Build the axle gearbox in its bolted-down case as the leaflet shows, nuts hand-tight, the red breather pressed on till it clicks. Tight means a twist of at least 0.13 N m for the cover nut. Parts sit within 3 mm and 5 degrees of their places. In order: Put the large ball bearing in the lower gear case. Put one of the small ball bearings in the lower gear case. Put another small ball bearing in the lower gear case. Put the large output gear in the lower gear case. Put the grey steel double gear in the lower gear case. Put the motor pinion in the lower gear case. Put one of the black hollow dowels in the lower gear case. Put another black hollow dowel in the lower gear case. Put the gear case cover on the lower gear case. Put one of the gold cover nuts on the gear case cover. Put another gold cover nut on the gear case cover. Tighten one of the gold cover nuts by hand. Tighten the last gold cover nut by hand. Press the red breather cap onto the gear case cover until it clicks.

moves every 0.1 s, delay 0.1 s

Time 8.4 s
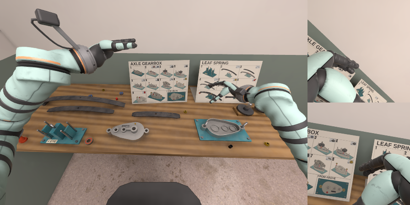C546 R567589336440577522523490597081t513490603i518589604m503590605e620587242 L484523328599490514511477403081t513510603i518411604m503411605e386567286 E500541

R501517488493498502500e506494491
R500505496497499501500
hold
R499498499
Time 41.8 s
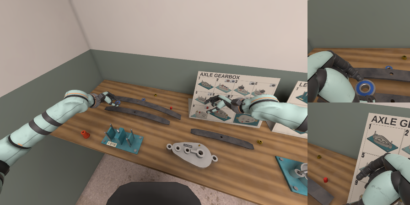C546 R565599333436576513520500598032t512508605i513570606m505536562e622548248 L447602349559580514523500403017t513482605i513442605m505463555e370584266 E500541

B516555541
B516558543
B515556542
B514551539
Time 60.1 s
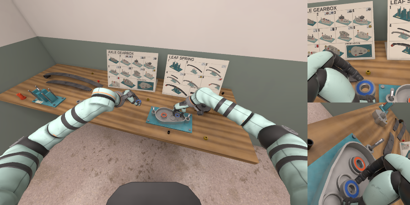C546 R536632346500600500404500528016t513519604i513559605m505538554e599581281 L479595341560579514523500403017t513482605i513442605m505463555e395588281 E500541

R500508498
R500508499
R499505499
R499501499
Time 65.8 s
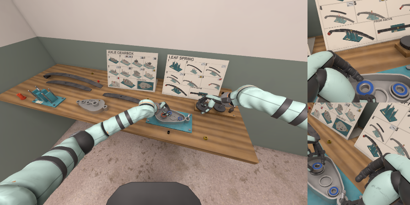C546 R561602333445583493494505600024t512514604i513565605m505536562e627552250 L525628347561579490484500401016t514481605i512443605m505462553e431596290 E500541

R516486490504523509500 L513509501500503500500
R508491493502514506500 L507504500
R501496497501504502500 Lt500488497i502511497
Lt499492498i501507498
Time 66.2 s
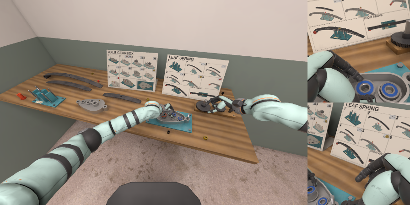C546 R567598331437577513520500598024t512514604i513565605m505536562e629547242 L530631347560579488480500402016t514481605i513443605m505462553e435596291 E500541

Lt499494499i501506499
R499499499 Lt500494499m500500501
hold
L499498498
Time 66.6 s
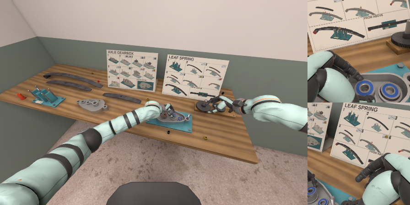C546 R567598331437577512520500598024t512514604i513565605m505536562e629547242 L530631347560579488480500402017t513482604i513442606m505462554e435596291 E500541

R498499498 L498498498
hold
hold
hold
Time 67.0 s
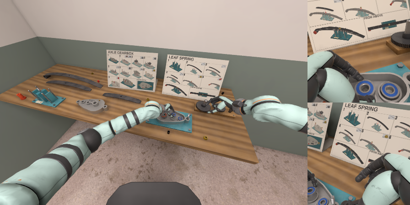C546 R566598331437577512520500598024t512514604i513565605m505536562e629547242 L530631347560579488480500402017t513482604i513442606m505462554e435596291 E500541

L498502499
L498505499
L498508499
L498509499
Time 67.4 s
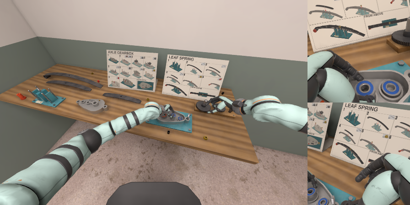C546 R566598331437577512520500598024t512514604i513565605m505536562e629547242 L530634347560579488480500402017t513482604i513442606m505462554e435597290 E500541

L499506499
L499502499
L499501499
L499501499
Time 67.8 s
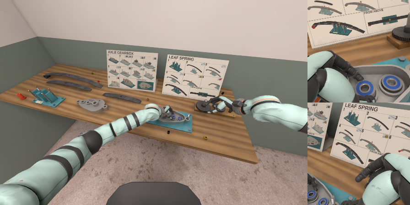C546 R566598331437577512520500598024t512514604i513565605m505536562e629547242 L529636347560579488480500402017t513482604i513442606m505462554e435597290 E500541

hold
hold
hold
L499498499500503500500t501497499i500503499
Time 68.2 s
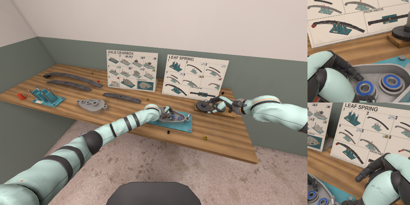C546 R566598331437577512520500598024t512514604i513565605m505536562e629547242 L530637347560579488480500402017t513482604i513442606m505462554e436598290 E500541

L499498499500505500500t499500500i500501500
R499498499 L499498499500505499500t500501500i500499500
L499498499500504499500t500501500i500498500
Lt500502500i500498500
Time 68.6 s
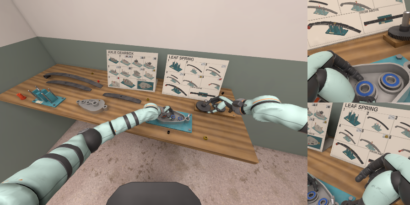C546 R567598331437577512520500598024t512514604i513565605m505536562e629547242 L529637347559579484473500404020t513483604i513440606m505462554e435595291 E500541

L499498499500501500500t500503500i500497500
Lt500503500i500495500m500501503
Lm500501506
Lm500501506
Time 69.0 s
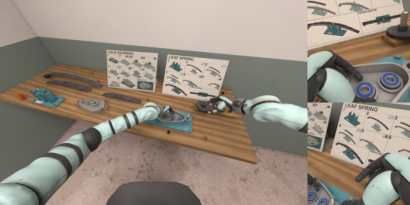C546 R567598331437577512520500598024t512514604i513565605m505536562e629547242 L529637347559579483473500404024t512486604i513436606m505463557e435595292 E500541

R500499500t500497500i500503500 L499496499m500500505
R504502504 L498486499
R508505509 L493476499500499500500
R512507514 L483470498500497500500m500500501
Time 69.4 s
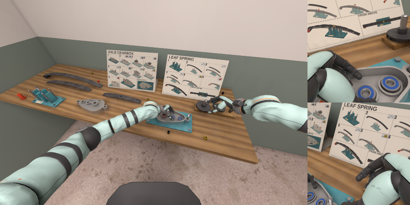C546 R569600333437577512520500598028t512512604i513567605m505536562e629548243 L528631347559579484473500404025t512487604i513435606m505463562e433594292 E500541

R515509517501500501500 L470469495500495499500
R517510519e497509511 L454472492500493499500e456496493
R517511519 L442476489500493499500
R518511520500500500500 L437479488500493499500
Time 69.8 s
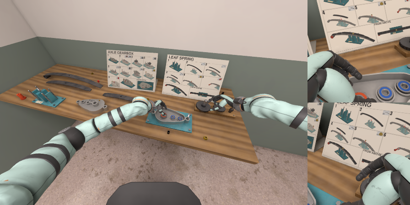C546 R576605341436576513519500598028t512511604i513567605m505536562e628552247 L510620345561578490483501401025t512487604i513435606m505464562e414592289 E500541

R518512520 L436481488499493499500
R518512520501500500500 L436482488499493499500
R519512519501500500500 L436482488499493500500
R518512519501500500500 L436481488499493500500
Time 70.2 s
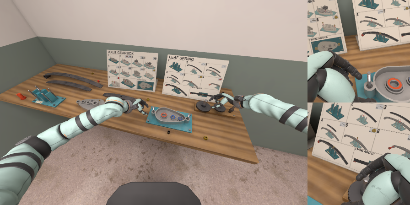C546 R585611350435575512518500598028t512511604i513567605m505536562e626562252 L482612341563578497495501400025t512487604i513435606m505464562e391587278 E500541

R516513520501500500500 L436481488500493499500
R514515520501500500500 L436482488500493499500
R512515518 L437482488499493499500
R509515516500500500500 L437482488499493499500
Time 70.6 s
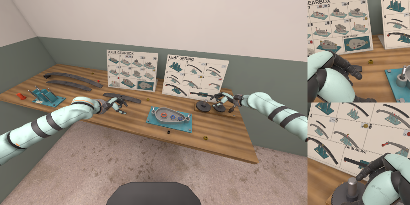C546 R592618359434574512517499598028t512511604i513567605m505536562e620572259 L454604338564577504506500400025t513487604i513435606m505464562e372574263 E500541

R505514513500499500500 L440482488500494500500
R501513510 L449485490500495500500
R499511507 L461488493500496500500e489461477
R500505504 L479493496500497500500e495478488
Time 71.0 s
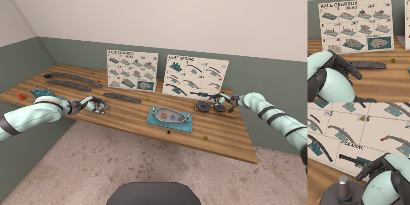C546 R594624364434574511516500599028t512511604i513567605m505536562e615578265 L432598335563577509514500401025t513487604i513435606m505464562e363555249 E500541

R500500501500500500500
hold
hold
hold
hold
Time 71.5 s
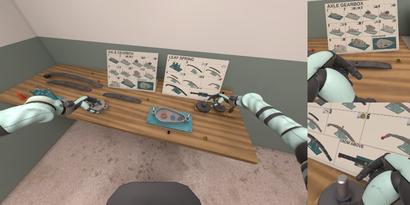C546 R594625365434574511516500599028t512511604i513567605m505536562e614578265 L431597334563577510515500401025t513487604i513435606m505464562e363554248 E500541

R501498499
L500499499
hold
hold
R500499500t500501500
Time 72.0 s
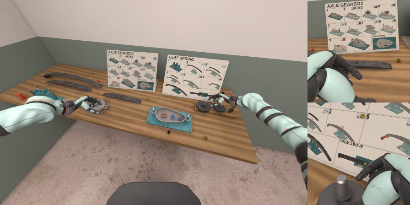C546 R594625365434574511516500599028t512511604i513567605m505536562e614578265 L431598334563577510515500401025t513487604i513435606m505464562e363554248 E500541

R498506503t500503500i500498500
R495513506t501508500i501493500m500500499
R491515505t500502500i500498500m500501500
R489514503500500499500t500499500
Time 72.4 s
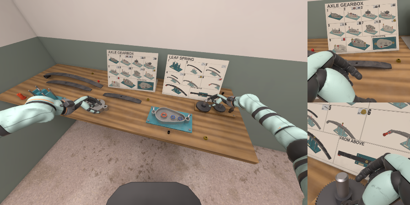C546 R592630367434574511516500599021t513516604i513563605m505537562e611581268 L431598334563577510515500401025t513487604i513435606m505464562e363554248 E500541

R490511501m500500501
R493507500
R496504499
hold
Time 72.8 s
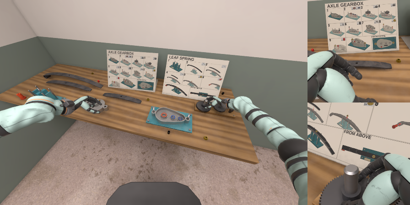C546 R589634368434575511516500599025t513513604i513565605m505537563e608583269 L431597334563577510515500401025t513487604i513435606m505464562e363554248 E500541

L500499499
hold
Rt500503500i500498500
Rt500506500i500496500
Ri500496500
Rt500505500i500496500
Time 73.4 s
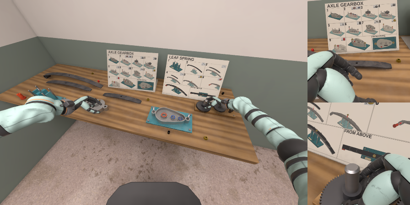C546 R589634368434575511516500599020t513517605i513563605m505537563e608583269 L431598334563577510515500401025t513487604i513435606m505464562e363554248 E500541

Rt500504500i500496500
Rt500499500i500496500
Ri500496500
Rt500507499i500495499
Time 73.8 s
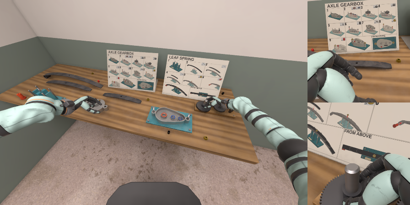C546 R589634368434575511516500599017t513518605i513558605m505537563e608583269 L431598334563577510515500401025t513487604i513435606m505464562e363554248 E500541

Rt502522494i503482494m500500498
Rt504534487i505470487m500500497
Rt504536484i505467484
Ri505467483m500500497
Rt504536483m500500497
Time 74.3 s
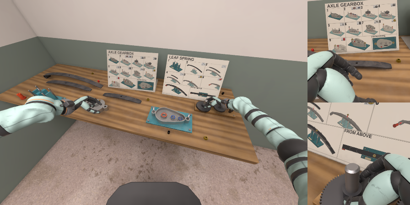C546 R589634368434575511516500599013t513521604i513557605m505537558e608583269 L431598334563577510515500401025t513487604i513435606m505464562e363554248 E500541

hold
Rm500500497
hold
R500497499
R500496499m500500498
R500494499
R500492499
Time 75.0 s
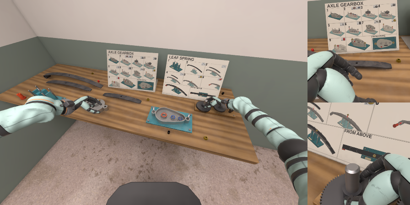C546 R589634368434575511516500599013t512522604i513557605m505537555e609583269 L431598334563577510515500401025t513487604i513435606m505464562e363554247 E500541

R500487499t506535483m500501498
R500481499
R500479499
R499477498
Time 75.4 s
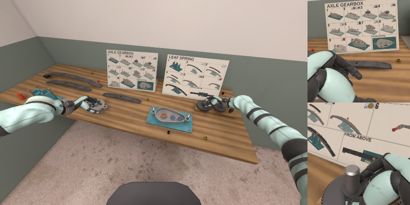C547 R589629367434575511516500599013t509522604i513557605m505538553e611580268 L431597334563577510515500401025t513487604i513435606m505464562e362554247 E500541

R491475496
R480474494t510535483e510483498
R465479490500499501500e508483499
R453485486e505486503
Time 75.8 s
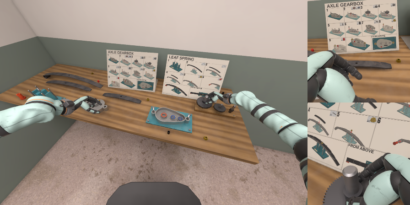C547 R582621366434575511516500599013t509522604i513557605m505538552e615574266 L431598334563577510515500401025t513487604i513435606m505464562e362554247 E500541

R447490485500499500500e502486506
R446494485500498500500e497489511
R447495485
R447497485500499501500
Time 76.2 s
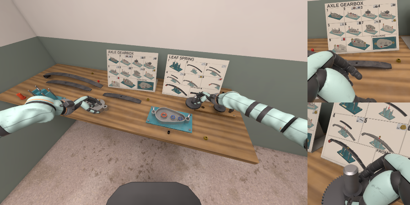C547 R559619361434575509514500599013t511522604i513557605m505538552e615569269 L431598334563577510515500401025t513487604i513435606m505464562e363554247 E500541

R447499484
R448500484500499501500
R449502484
R450503484500499500500
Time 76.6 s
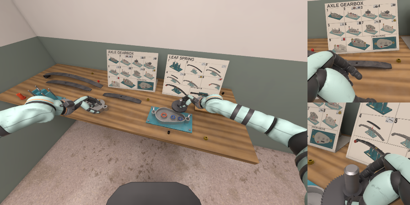C547 R536620356434574508513500599013t511522604i513557605m505538552e608579273 L431598334563577510515500401025t513487604i513435606m505464562e363554247 E500541

R456504486t509535483
R465504488500499501500
R481501492
R495498496
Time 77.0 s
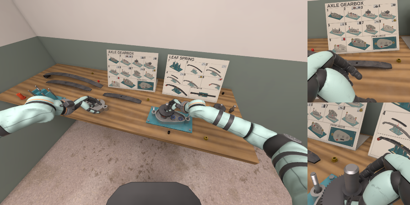C547 R518624351433574507511501599013t513521604i513557605m505538552e600587275 L431598334563577510515500401025t513487604i513435606m505464562e363554247 E500541

hold
hold
R502496499
hold
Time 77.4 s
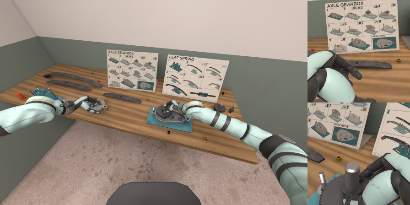C547 R517624351433574507511500599013t514522604i513557605m505538552e600588275 L431598334563577510515500401025t513487604i513435606m505464562e363554247 E500541

R502497499501500500500
R502500498503500500500
R503503497504500500500
R503505497
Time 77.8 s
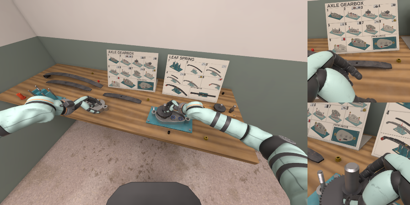C547 R518625351433574509511498599013t514522604i513557605m505538552e600589273 L431598334563577510515500401025t513487604i513435606m505464562e363554247 E500541

R502505498502500500500
R501505498
R501505498
R501504498
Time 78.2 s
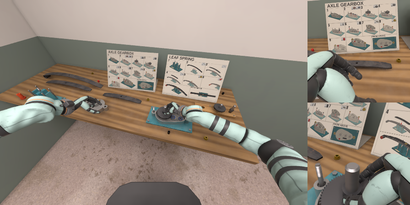C547 R518628351433574511511495599013t515522604i513557605m505538552e599592272 L431598334563577510515500401025t513487604i513435606m505464562e363554247 E500541

R501505498t503535483i505467484
hold
hold
hold
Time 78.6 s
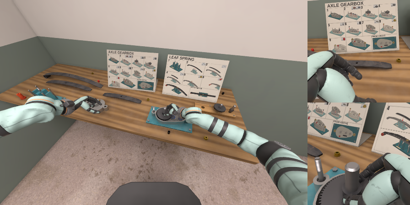C547 R518631351434574511511496599013t515522604i513557605m505538552e599593272 L431598334563577510515500401025t513487604i513435606m505464562e363554247 E500541

hold
R501498499500498500500t502519494i503482494
R501498500500496500500t501500500i500499500
R501497500500495500500t501499500i500501500
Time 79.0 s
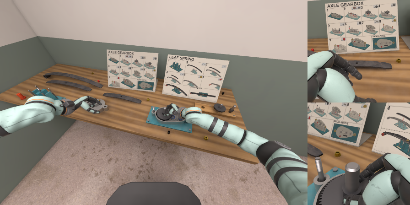C546 R518631351433574509509496599014t514521604i514558605m505538552e599591273 L431598334563577510515500401025t513487604i513435606m505464562e363554247 E500541

R501498500500495500500t500499500i499501500
R501498499500495500500t500499500i500502500
R501498499500496500500t500498500i500502500
Rt499494500i500506500m500499504
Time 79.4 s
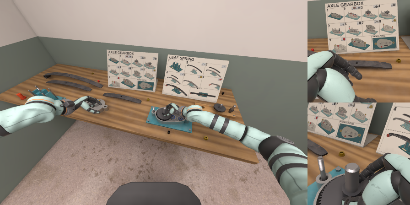C546 R518631351433574505502496600018t515519605i513560605m505538552e600587275 L431598334563577510515500401025t513487604i513435606m505464562e363554248 E500541

R501499499500499500500t499495500i500505500m500500505
Rt499498500i500502500m500500506
Ri500499500m500500505
Rt499501500m500500504
